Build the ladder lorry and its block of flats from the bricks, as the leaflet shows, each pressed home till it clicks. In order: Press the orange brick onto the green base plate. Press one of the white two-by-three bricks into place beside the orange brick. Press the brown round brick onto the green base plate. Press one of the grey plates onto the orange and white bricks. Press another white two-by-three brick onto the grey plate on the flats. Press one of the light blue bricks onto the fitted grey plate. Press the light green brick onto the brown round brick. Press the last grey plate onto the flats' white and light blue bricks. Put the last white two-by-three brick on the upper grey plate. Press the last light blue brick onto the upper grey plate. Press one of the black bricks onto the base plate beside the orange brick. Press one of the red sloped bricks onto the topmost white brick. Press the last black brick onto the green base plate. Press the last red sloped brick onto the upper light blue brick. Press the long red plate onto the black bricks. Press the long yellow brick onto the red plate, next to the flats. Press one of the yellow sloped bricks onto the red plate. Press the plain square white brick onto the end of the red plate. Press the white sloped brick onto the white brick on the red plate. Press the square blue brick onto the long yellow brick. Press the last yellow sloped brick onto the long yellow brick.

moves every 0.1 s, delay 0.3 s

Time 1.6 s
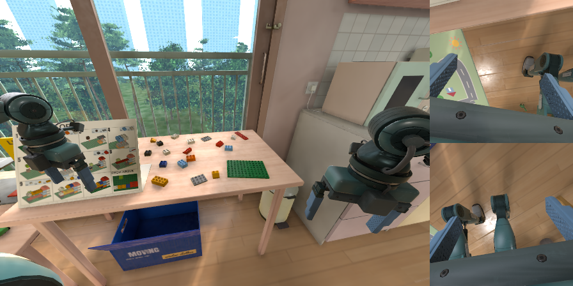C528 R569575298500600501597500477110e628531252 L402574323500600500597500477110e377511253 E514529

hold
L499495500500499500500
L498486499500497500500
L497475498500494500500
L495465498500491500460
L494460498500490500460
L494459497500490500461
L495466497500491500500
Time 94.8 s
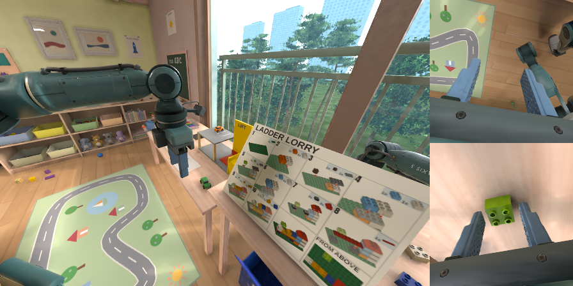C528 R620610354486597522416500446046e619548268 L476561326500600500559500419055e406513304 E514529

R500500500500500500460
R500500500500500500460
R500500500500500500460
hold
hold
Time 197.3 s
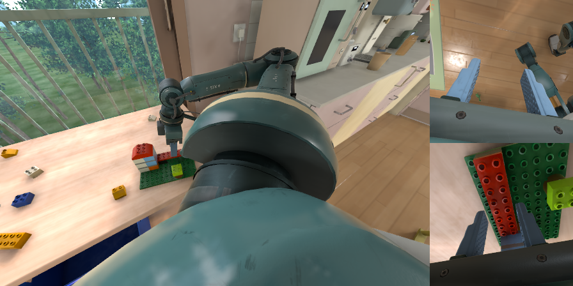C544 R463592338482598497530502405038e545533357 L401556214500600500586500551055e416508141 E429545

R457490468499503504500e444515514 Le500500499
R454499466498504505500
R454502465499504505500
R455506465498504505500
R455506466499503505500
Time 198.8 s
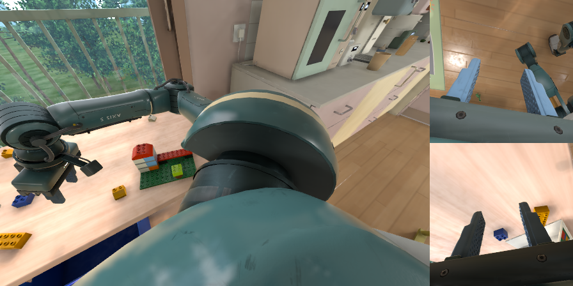C544 R400586290460592495513501401046e468552346 L401556214500600500586500551055e416508141 E429545

R460512471500503506500e473506467
R466512475499503504500
R474512482499502503500
R482512488500501503500
R490509494500501502500
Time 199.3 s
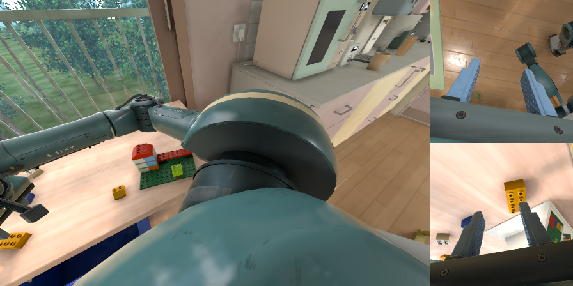C544 R379593273453588498506501400046e453555329 L401556214500600500586500551055e416508142 E429545

R495505498
R498503500
hold
hold
hold
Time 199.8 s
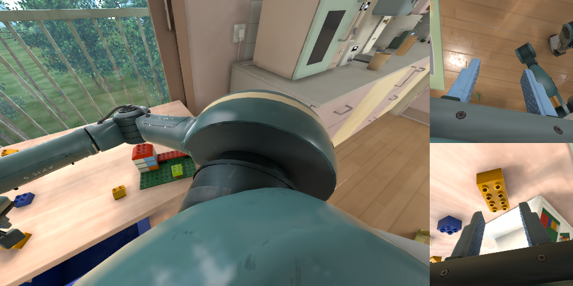C544 R372597268450587498504500400046e450556324 L401556214500600500586500551055e416508142 E429545

R500503502
R500507504
R500512504
R500515502
R500514500
R500511500
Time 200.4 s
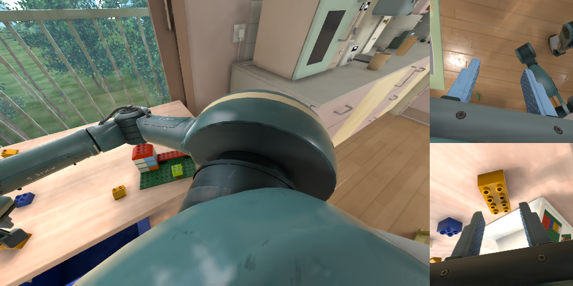C544 R372599269450587498504500400046e451558325 L401556214500600500586500551055e416508141 E429545

R500507500
R500504500
R500502500
hold
R500500500500501500460
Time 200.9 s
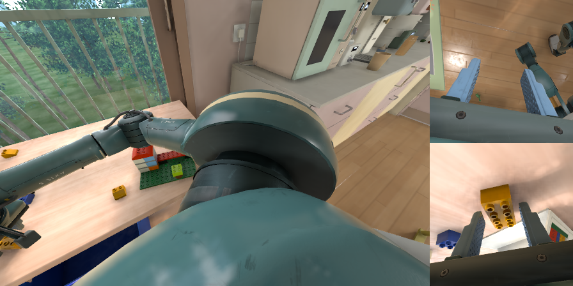C544 R372605270450587498504500400046e451560324 L401556214500600500586500551055e416508141 E429545

R500500500500501500460
R500500500500500500460
R500500500500500500465
hold
hold
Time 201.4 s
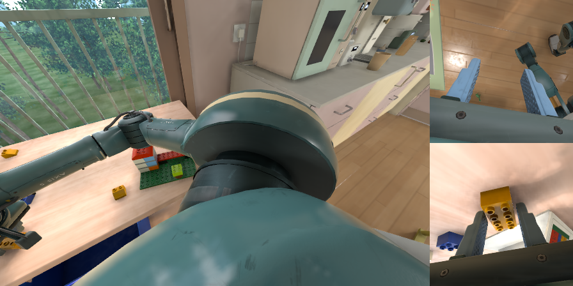C544 R372605270450587498503500400035e451560324 L401556214500600500586500551055e416508141 E429545

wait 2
R500491500
R501482501
R507477510500499501500
R514479521500497501500
R522483533500496501500
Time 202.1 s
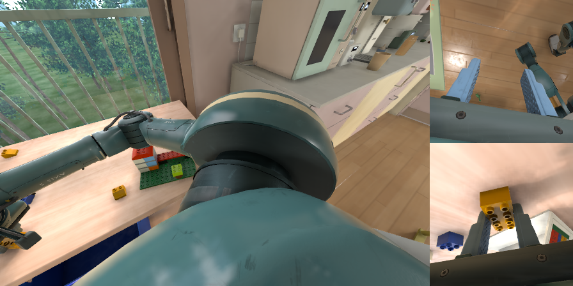C544 R372603270450587498503500400030e451559325 L401556214500600500586500551055e416508141 E429545

R528488540500496502500
R531491543500496502500
R531492543499496502500
R530491543499496502500
R531491544500495501500
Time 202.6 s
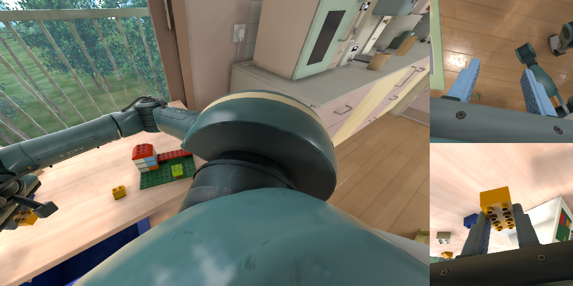C544 R380594282448585496508500400030e460556338 L401556214500600500586500551055e416508141 E429545

R531491543500495501500
R531491544499496502500
R531491544499496502500
R531491544500496502500
R530491543500495502500
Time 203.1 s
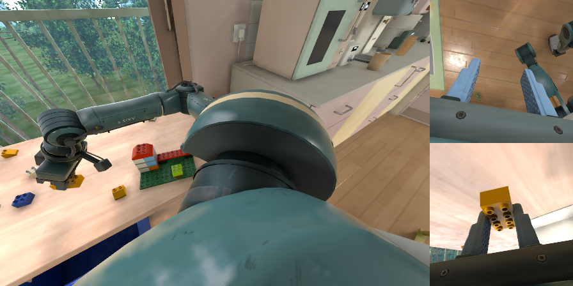C544 R396589305445583491516500401030e485553356 L401556214500600500586500551055e416508141 E429545

R531490544499495502500
R532491543499495502500
R534492541499494502500
R539496534500491501500
R545500527500488500500
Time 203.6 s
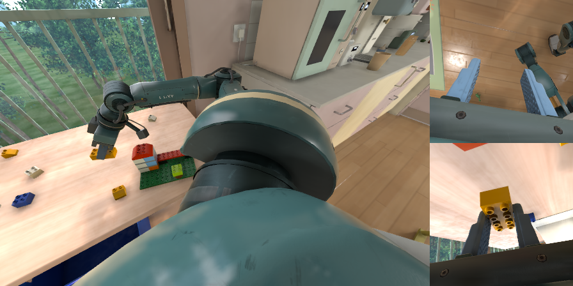C544 R412585327443581486524500403030e513546363 L401556214500600500586500551055e416508141 E429545

R550504519500484499500
R553507513501482498500
R553510506501483498500e536484485
R550511501502487497500e532488484
R535512492502498496500
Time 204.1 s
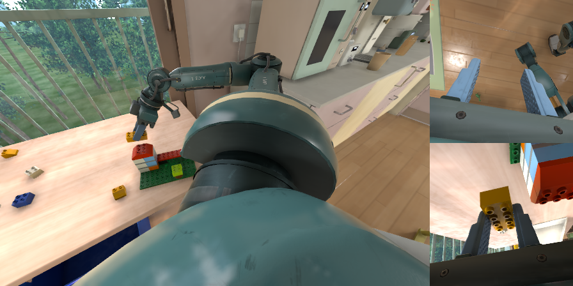C544 R434583344446580475541500409030e539536360 L401556214500600500586500551055e416508141 E429545

R518513484502510495500
R507512481502515496500
R504510484502515496500
R503507487501512497500
R502505490501509498500
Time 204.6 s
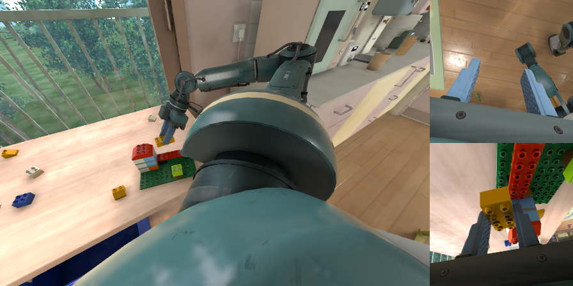C544 R455590342453584474548500412030e554528352 L401556214500600500586500551055e416508141 E429545

R501504493501506499500
R500503496500504499500
R500503498
R500503499
R500503500
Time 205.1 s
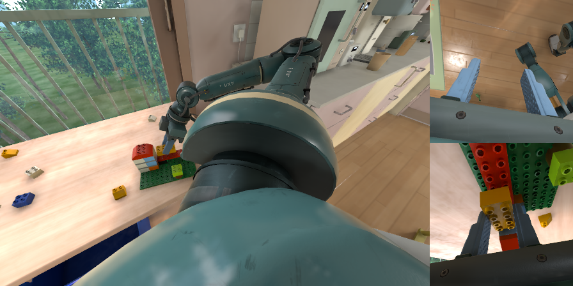C544 R456593336453587484532500405030e554527352 L401556214500600500586500551055e416508141 E429545

R500503500
hold
hold
hold
R497502499501501500500
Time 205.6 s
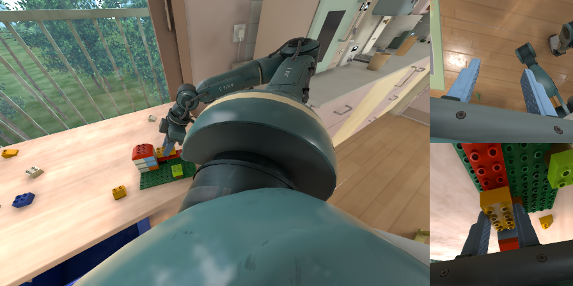C544 R456595336453587484531500405030e554527352 L401556214500600500586500551055e416508141 E429545

R495503498502501501500
R496504498
R499503499
R500503499
R500504500
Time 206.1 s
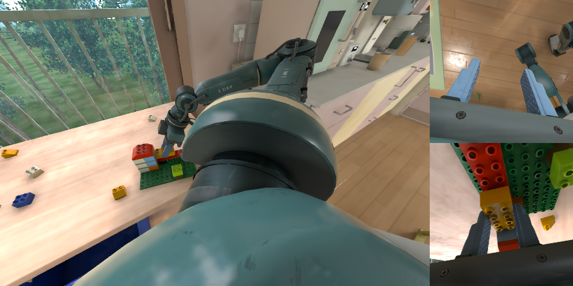C544 R455596335452587486530502405030e552527353 L401556214500600500586500551055e416508141 E429545

R500507500
R500511500
R500515500
R500517500
R500518500
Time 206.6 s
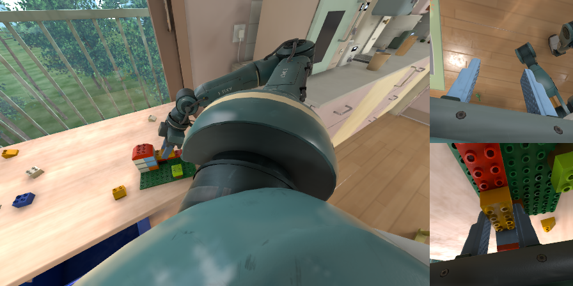C544 R454597335451586486530502405030e552527353 L401556214500600500586500551055e416508142 E429545

hold
hold
R500509500
R500503500501500500510
R500501500501500500509
hold
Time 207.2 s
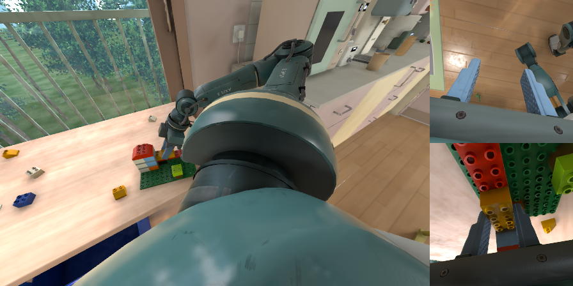C544 R454598336452587486530502405030e551528354 L401556214500600500586500551055e416508142 E429545

hold
hold
hold
hold
R500491500
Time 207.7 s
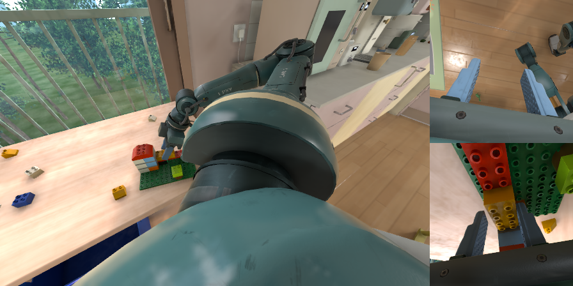C544 R454597335452587487530503405039e552527353 L401556214500600500586500551055e416508142 E429545

R500483502
R501479513501501498500
R502481527501501495507
R503486540501502493500
R504492549502502492500
